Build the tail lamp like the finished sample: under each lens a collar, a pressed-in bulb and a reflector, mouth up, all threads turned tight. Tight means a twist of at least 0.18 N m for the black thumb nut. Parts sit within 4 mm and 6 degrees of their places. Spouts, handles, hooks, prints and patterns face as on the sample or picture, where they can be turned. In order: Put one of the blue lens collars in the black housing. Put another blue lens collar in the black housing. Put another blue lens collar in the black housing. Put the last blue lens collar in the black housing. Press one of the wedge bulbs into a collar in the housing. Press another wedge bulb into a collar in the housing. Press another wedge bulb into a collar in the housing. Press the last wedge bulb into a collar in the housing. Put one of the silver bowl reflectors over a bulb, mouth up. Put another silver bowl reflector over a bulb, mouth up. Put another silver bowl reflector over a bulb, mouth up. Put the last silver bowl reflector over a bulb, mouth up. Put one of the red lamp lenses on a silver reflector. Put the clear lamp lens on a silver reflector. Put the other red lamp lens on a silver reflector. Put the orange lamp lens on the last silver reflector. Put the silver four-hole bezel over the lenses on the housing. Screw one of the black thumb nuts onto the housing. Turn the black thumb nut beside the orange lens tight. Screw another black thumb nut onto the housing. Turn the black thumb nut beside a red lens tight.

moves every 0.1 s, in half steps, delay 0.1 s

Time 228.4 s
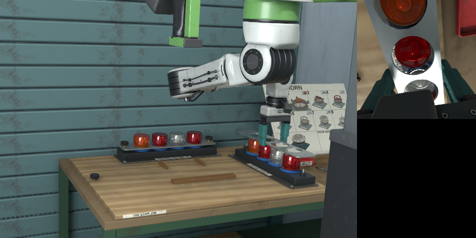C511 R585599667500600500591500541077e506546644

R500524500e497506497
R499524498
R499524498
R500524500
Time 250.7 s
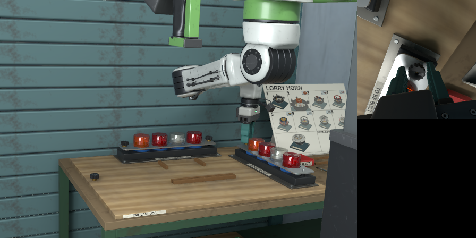C511 R568606704500600500531500595034e509546646

R500500500500392500500
R500500500500402500500e502514496
R500498500500440500500
R500498500500478500500
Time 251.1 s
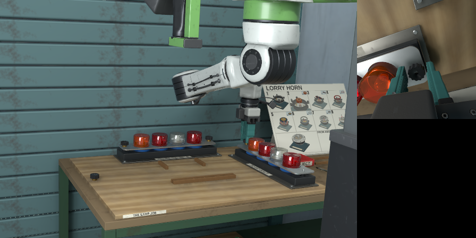C511 R568606704500600500457500590034e510549646

R502500499
R500500500501500502481
hold
hold
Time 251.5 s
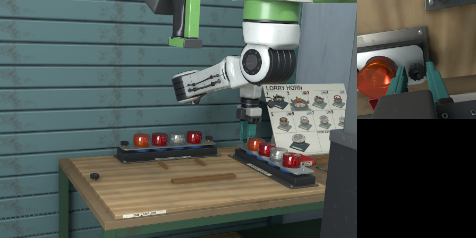C511 R568606704500600500455500589034e510549646

hold
hold
hold
R500500500500506500500
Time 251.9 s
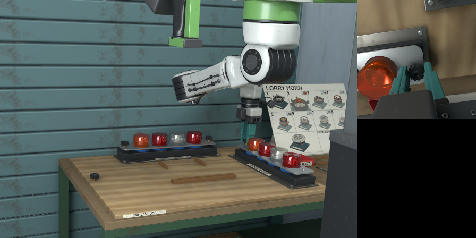C511 R568606704500600500456500590026e510549646

R500500500500542500500
R500500500500580500500
R500500500500602500500e495482504
R500500500500610500500
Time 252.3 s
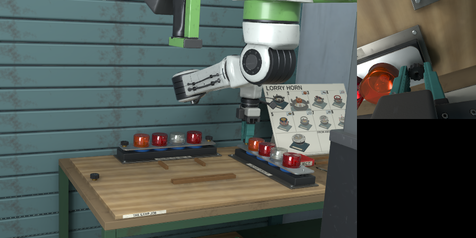C511 R568606704500600500493500600026e509547646

R500500500500614500500e495480504
R500500500500614500500
R500500500500612500500
R500500500500612500500e497482503
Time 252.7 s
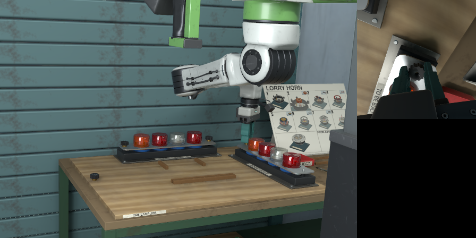C511 R568606704500600500569500572026e509544647

R500500500500614500500
R500500500498614501500
R500500500500612500500e500488503
R500500500500612500500
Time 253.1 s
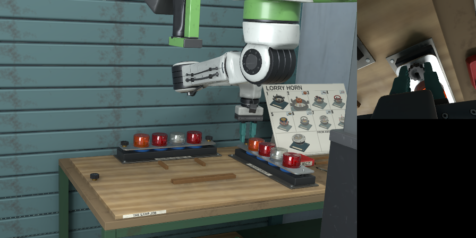C511 R568606704500600500600500497026e508541647

R500500500501614502500
R500500500500614500500e501488504
R500500500500612500500
R500500500501612502500
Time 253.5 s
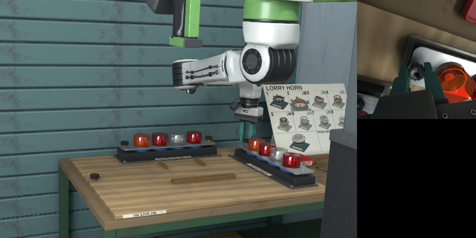C511 R568606704500600500557500418026e508538648

R500500500500612500500e500488503
R500500500500614500500
R500500500501614502500
R500500500500614500500e498486501
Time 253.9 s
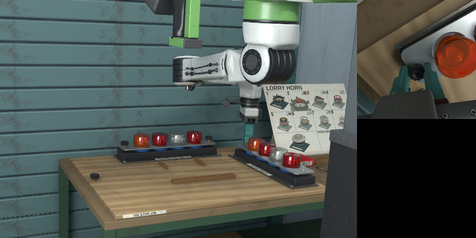C511 R568606704500600500487500401026e508537648

R500500500500612500500
R500500500500612500500
R500500500500614500500e501494502
R500500500500612500500
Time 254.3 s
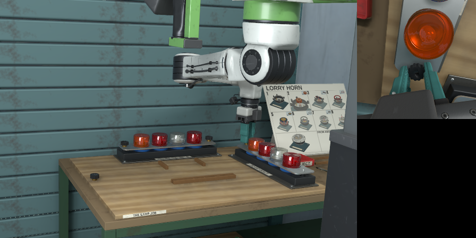C511 R568606704500600500418500442026e509535649

R500500500500608500500
R500500500500598500510e497490500
R500500500500562500507
hold
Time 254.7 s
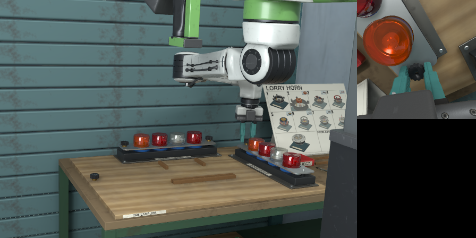C511 R568606704500600500401500513026e509533649

hold
hold
hold
hold
hold
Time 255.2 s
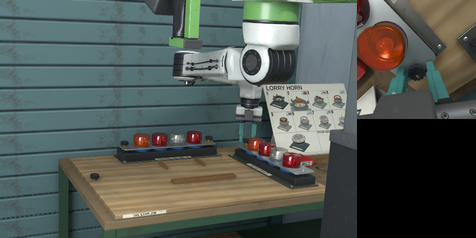C511 R568607704500600500401500517033e509533649

R502498499500458500500
R502498499500416500500
R499500498500396500500e497506497
R499500498500390500500
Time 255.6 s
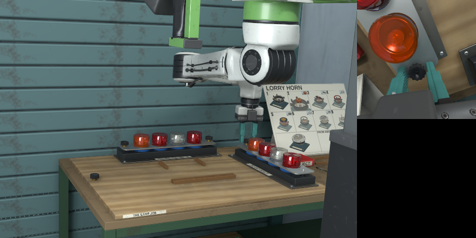C511 R568607704500600500405500468033e508535649

R500498500500388500500e497502497
R500500500500388500500
R500500500501386502500
R500500500500386500500e499506498
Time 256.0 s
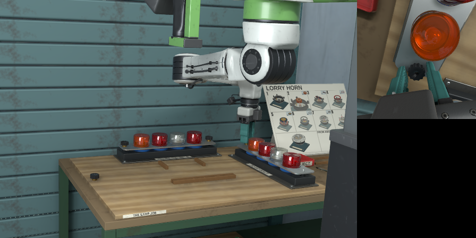C511 R568607704500600500470500405033e508536648

R502498499500388500500
R500498500500388500500
R502500499500388500500e502510499
R500500500500386500500
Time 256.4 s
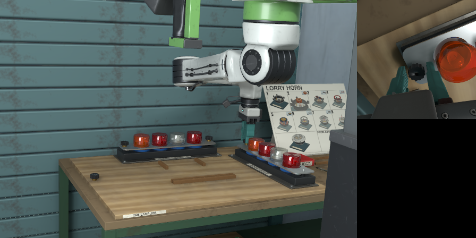C511 R568606704500600500541500409033e508538648

R500500500500386500500e502508499
R500500500500388500500
R500498500500388500500e502510499
R500500500500386500500
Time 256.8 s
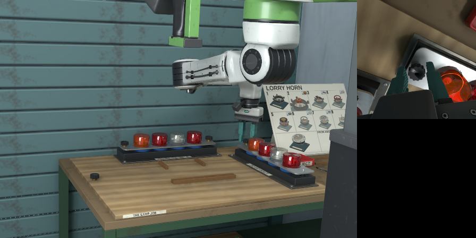C511 R568606704500600500595500469033e508540648

R500498500500386500500e500510497
R500500500500388500500
R499500498500388500500e500510497
R500500497500388500500
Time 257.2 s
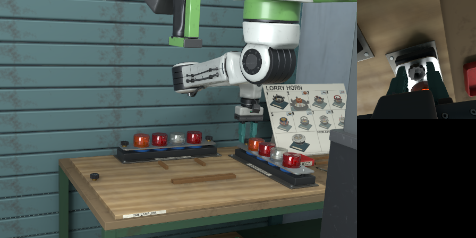C511 R568607704500600500587500550033e509543647

R500498500500386500500e500510497
R500500500500386500500
R500498500500388500500
R502498499500388500500e503514497
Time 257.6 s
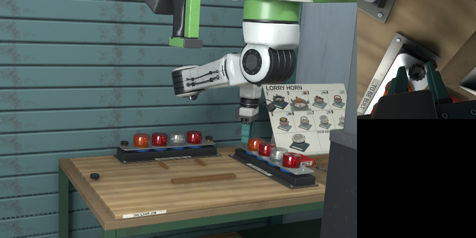C511 R568606704500600500521500598033e509546646

R502500499500392500500
R500500500500402500500
R500500500500440500500
R500500500500478500500
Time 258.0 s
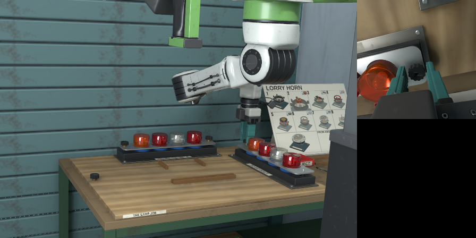C511 R568606704500600500457500590033e510549646

hold
R500498500500500500482
hold
hold
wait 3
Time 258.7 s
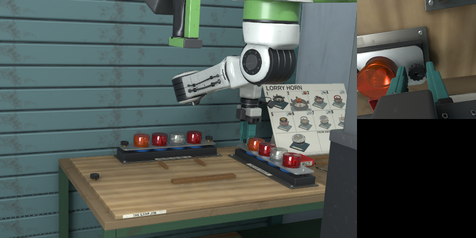C511 R568606704500600500455500590032e510549646

hold
hold
R500500500500508500500
R500500500500542500500e497486503
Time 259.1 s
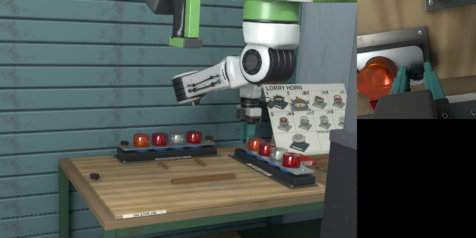C511 R568606704500600500457500590026e510549646

R500500500500580500500
R500500500500602500500
R500500500500610500500e495482504
R502500499500612500500
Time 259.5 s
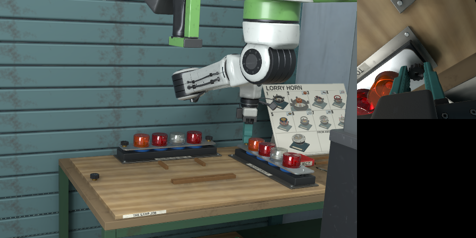C511 R568606704500600500524500597026e509546647

R502500499500612500500
R502500499500614500500e497484503
R502500499500614500500
R502500499500614500500e497482503
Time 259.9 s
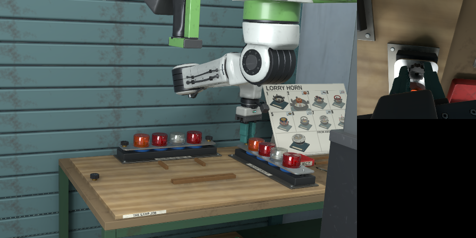C511 R568606704500600500588500547026e509543647

R502500499500612500500
R500500497500612500500
R500500497500614500500e500490503
R499500498500614500500
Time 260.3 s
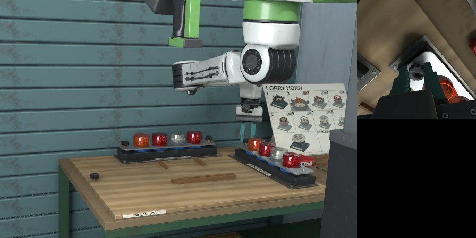C511 R568606704500600500594500467026e508540648

R499500498499612498500e500490503
R499500498500612500500
R499500498500614500500e500488503
R499500498500614500500
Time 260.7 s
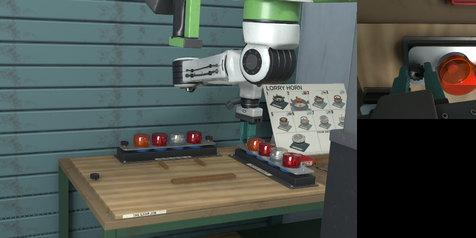C511 R568607704500600500538500408026e508538648

R499500498500612500500
R499500498498612501500e498488501
R499500498498612501500
R500500500500614500500
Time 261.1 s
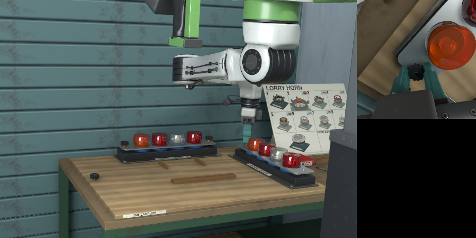C511 R568607704500600500458500409026e508536649

R499500498500614500500e503494503
R499500498500612500500
R500500500500612500500e504492505
R500500500501608502500
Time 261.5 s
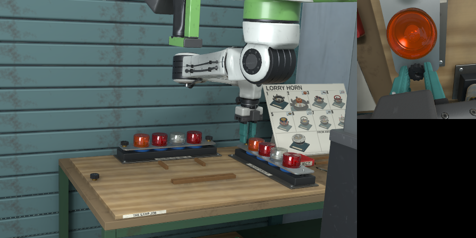C511 R568607704500600500402500480026e508534649

R500500500501598502510
R500500500500562500507e503494503
hold
hold
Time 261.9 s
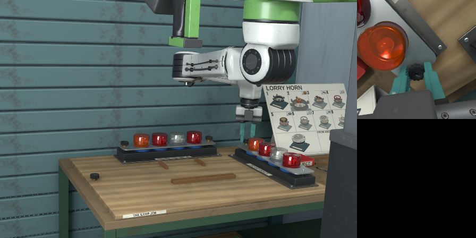C511 R568607704500600500401500517030e508533649

hold
hold
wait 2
R500498500500458500500
R500498500500416500500
